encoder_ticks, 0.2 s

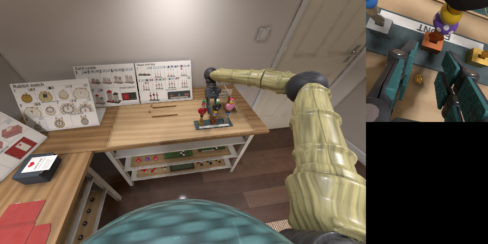R joints 98 37 66 73 120 104 -149, 778 -289 80, -57 -2 -82, -4 100 0, 34. Torso joints 576. Base. Head -7 45. Camera 131 -10 651, 70 -9 -71, -12 -99 0
3167,2468,2796,2882,3414,3232,350,34,576,0,0,2048,1968,2560

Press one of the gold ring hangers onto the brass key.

3153,2467,2790,2885,3398,3214,339,34,575,0,0,2048,1967,2560
